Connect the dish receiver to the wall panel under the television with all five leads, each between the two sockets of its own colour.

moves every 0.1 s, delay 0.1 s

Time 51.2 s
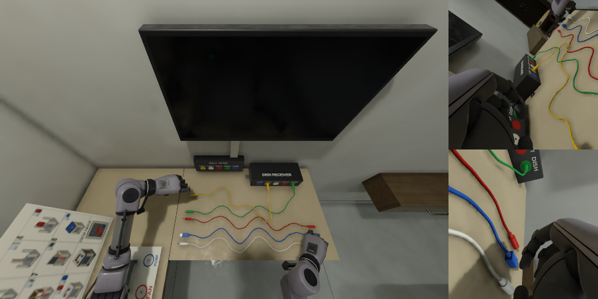C554 R601695264567574500522480596010t515529609i522564609m505543574r489540566l473538560e561643163 L452665315526591531405530491010t516471608i522436609m505457574r489460566l473462559e417649224 E500555

R499515499
R500511500
R500506500
hold
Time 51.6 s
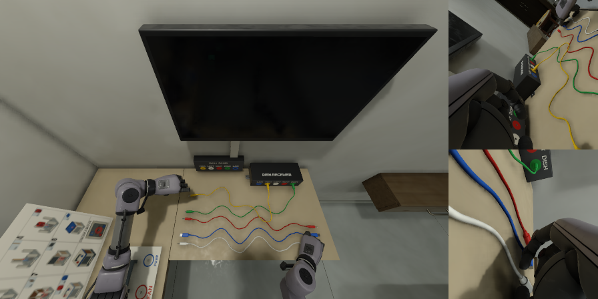C554 R601700264567574500521480596009t514529608i522564609m505543574r489540566l473538560e562643164 L452665315526591531405530491010t516471608i522436609m505457574r489460566l473462559e417649224 E500555

Rt502499501
hold
Rt502503501i500498500
Rt502505501i500495500
hold
Ri500495500
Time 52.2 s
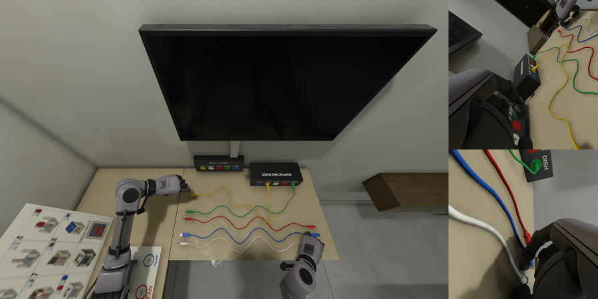C554 R601700264567574500522480596005t514532608i522561609m505543574r489540566l473538560e562643164 L452665315526591531405530491010t516471608i522436609m505457574r489460566l473462559e417649224 E500555

Rt501502500i499495500
Rt501502500
Rt501503500i500495500
Rt501503500
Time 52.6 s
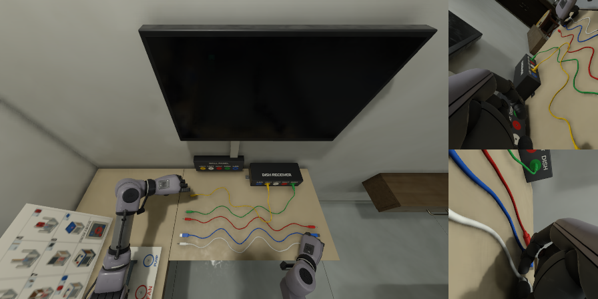C554 R601700264567574501521480596000t515535608i522557609m505543574r489540566l473538560e562643164 L453665316526591532405530491010t516471608i522436609m505457574r489460566l473462559e417649224 E500555

Rt501504500i500496500
Rt500499500i500500501
Rt501502498i500498499m500500499r500500499l500500499
Rt501503498i500496498m500500497r500500497l500500497
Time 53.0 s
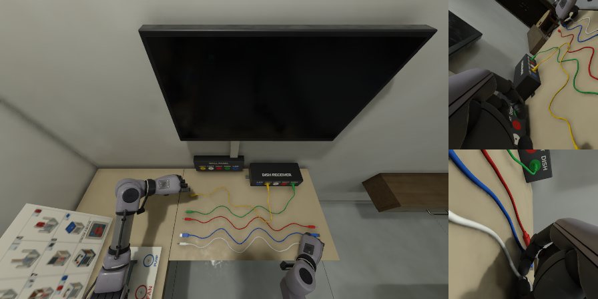C554 R601700264567574501521480596000t515537609i522555609m505543574r489540566l473538559e562643164 L452665316526591532405530491010t516471608i522436609m505457574r489460566l473462559e417649224 E500555

hold
Rm500500497r500500497l500500498
Rm500500497r500500497l500500498
Rm500500497l500500498
Rm500500497r500500497l500500498
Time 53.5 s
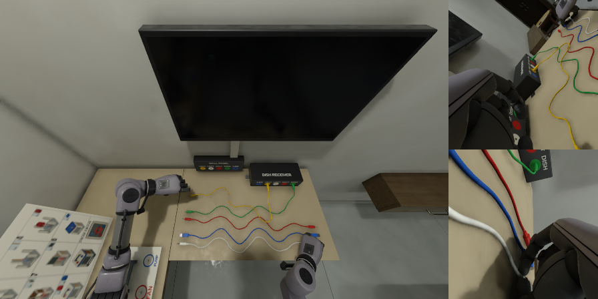C554 R601700264567574501521480596000t516538608i522555609m505544569r489540561l473538555e562643164 L452665316526591532405530491010t516471608i522436609m505457574r489460566l473462559e417649224 E500555

Rt501504498i500495498m500500497l500501498
R499500498t501508496i499492496m500500497r500501498
R499497498499499500500t501510495i499490494r500501498l500501498
R499488500499495500500t502511495i499490494m500501498
R498478504499491501500t502507497i499493496m500501498r500501498l500501498
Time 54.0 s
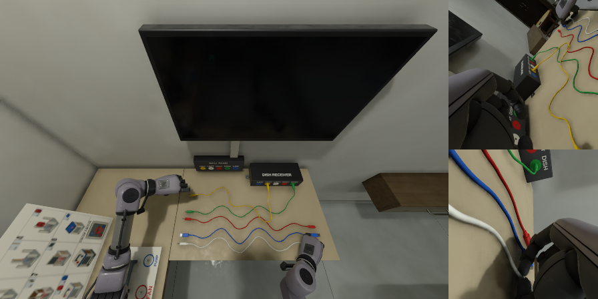C554 R601700264567574500521481596000t515538608i522554609m505544565r488541558l473539553e562643163 L452665315526591531405530491010t516471608i522436609m505457574r489460566l473462559e417649224 E500555

R495475508499487502500t502504499i500495498m500501498
R491476512498484503500r500501499l500501499
R489478517498482504500t502505498i500494497
R487480521498482504500t502507497i500493496
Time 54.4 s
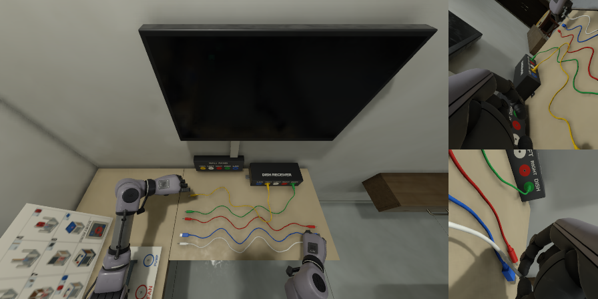C554 R598690267564576511503483599000t515538608i522554610m505545563r488542556l472540551e565640160 L452665315526591531405530491010t516471608i522436609m505457574r489460566l473462559e417649224 E500555

R486483524498482503500t502508496i499492495
R484486526499482503500t502509495i499490494
R483489527498482504500t502510495
R483492528498481504500t503512494i499488492
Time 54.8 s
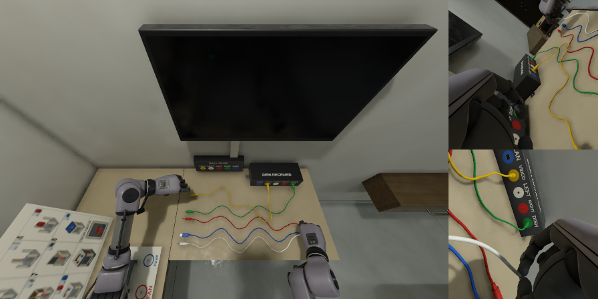C554 R592683278555580525478485596000t514538608i521554610m505545563r488543556l472540551e566642163 L452665315526591532405530491010t516471608i522436609m505457574r489460566l473462559e417649224 E500555

R483495529498481504500
R484498528498482504500i499488492
R484500528498482504500
R485502528498482504500
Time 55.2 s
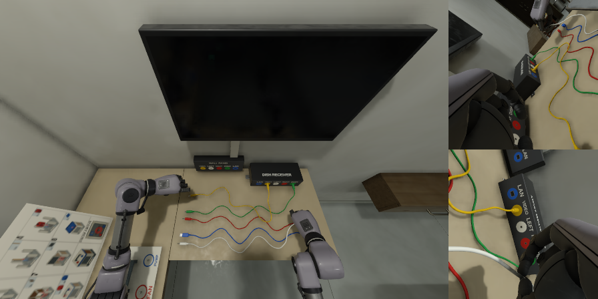C554 R584680291542584536453486587000t514539608i521554610m505545563r488543556l472540551e571647173 L452665315526591532405530491010t516471608i522436609m505457574r489460566l473462559e417649224 E500555

R486504526498482504500
R488507524498482504500
R490509522498482504500
R491510521498482504500
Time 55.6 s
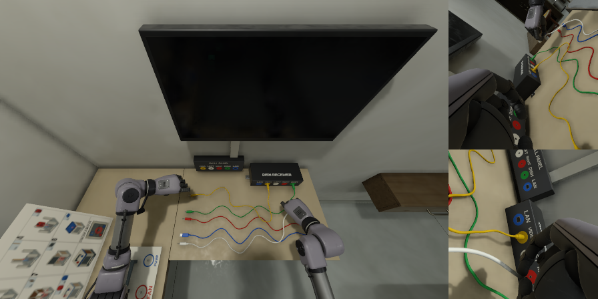C554 R577682303526586543432486571000t514539608i521554610m505545563r488543556l472540551e579649186 L452665315526591532405530491010t516471608i522436609m505457574r489460566l473462559e417649224 E500555

R493512519498481504500
R494513518497482504500
R496514517497483504500
R496515517498485504500
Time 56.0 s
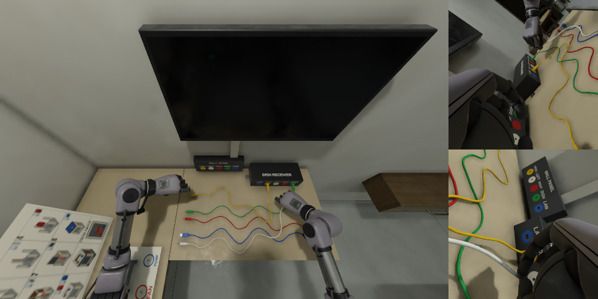C554 R573687311510589545415484551000t514539608i521554610m505545563r488543556l472540551e588649199 L452665315526591532405530491010t516471608i522436609m505457574r489460566l473462559e417649224 E500555

R496515517499491503500
R497513516
R498508510t503510495i499490493
Rt503506497i500493495m500500499r500501499
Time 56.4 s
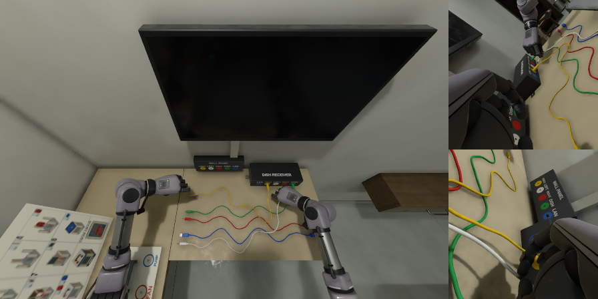C554 R571693319500590544410481538000t514539608i521554610m505545563r488543556l472540551e588649210 L452665316526591532405530491010t516471608i522436609m505457574r489460566l473462559e417649224 E500555

Rt503505498i500494496
hold
hold
R499500503499499500500
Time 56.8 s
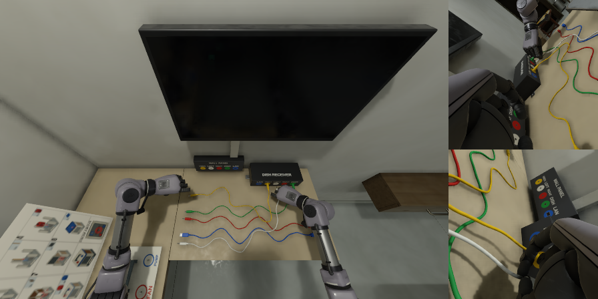C554 R571694320500590544410481538000t514539608i521553610m505545562r488543555l472540551e587649211 L452665315526591531405530491010t516471608i522436609m505457574r489460566l473462559e417649224 E500555

R499499506
R500499507498499500500
R500500506
R500499506
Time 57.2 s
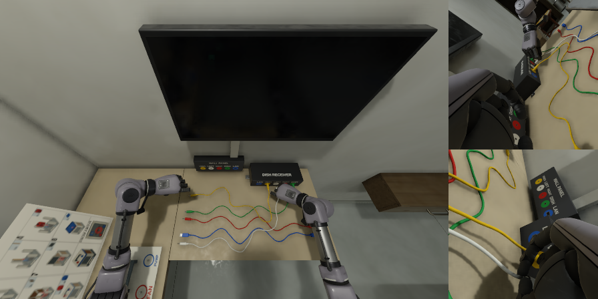C554 R570694321499591542409482537000t514539608i521553610m505545562r488544555l472540551e587650214 L452665316526591532405530491010t516471608i522436609m505457574r489460566l473462559e417649224 E500555

R500499505
R500500505
R500500505
hold
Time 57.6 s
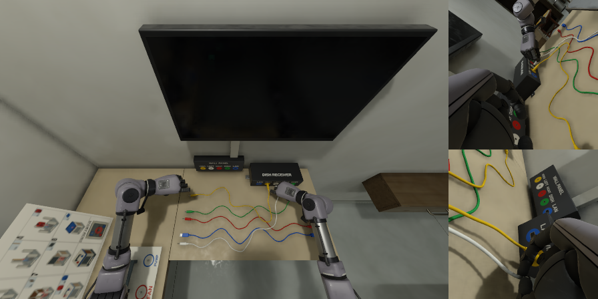C554 R570694324499591542409482537000t514539608i521553610m505545562r488544555l472540551e586650217 L452665315526591531405530491010t516471608i522436609m505457574r489460566l473462559e417649224 E500555

R500499502t502505498i499494497
Rt502506497i499493496m500500501
Rt502507497i499492495
Rt503509496i499490494
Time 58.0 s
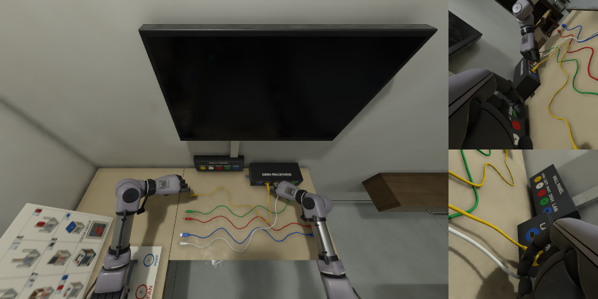C554 R570694324499591542409482537000t514539608i521553610m505545562r488544555l472540551e586649218 L452665315526591531405530491010t516471608i522436609m505457574r489460566l473462559e417649224 E500555

R500499504502500500500t503510495i499489493
R500499505504500500500t503511495
R500499506504500500500
R500498506504500500500
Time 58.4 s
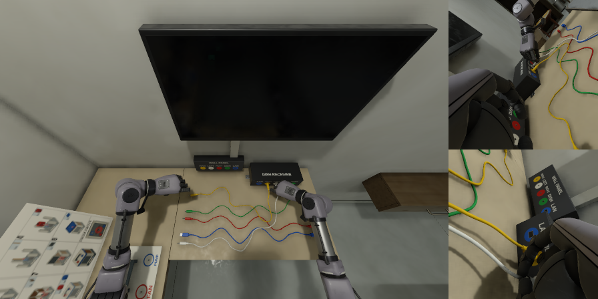C554 R570693325499590544409481537000t514539608i521553610m505545563r488544555l472540551e586649218 L452665315526591531405530491010t516471608i522436609m505457574r489460566l473462559e417649224 E500555

R499498507505500500500
R499498508505500500500
R499497509505501500500
R500496510505500500500
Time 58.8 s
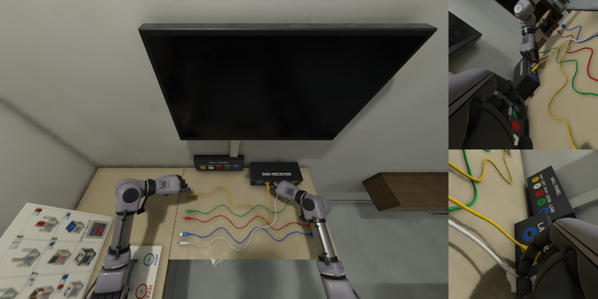C554 R570693326499587549409479536000t514539608i521553610m505545563r488544555l472540551e586650217 L452665315526591531405530491010t516471608i522436609m505457574r489460566l473462559e417648224 E500555

R500496510504500500500
hold
hold
hold
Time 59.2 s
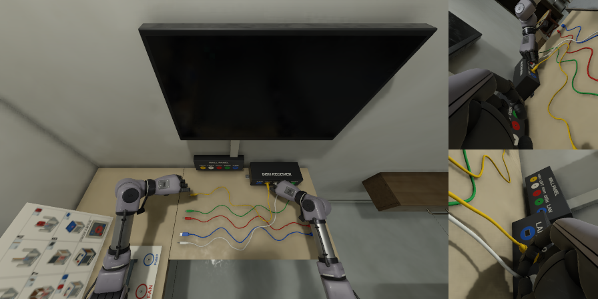C554 R570693327499585552409478535000t514539607i521553610m505545563r488544555l472540551e586650216 L452665315526591531405530491010t516471608i522436609m505457574r489460566l473462559e417648224 E500555

R499496509t503510496i499491494
R499496511t503508497i500492495
R499496511i499493495
Rt502507498i499494496
R500496507
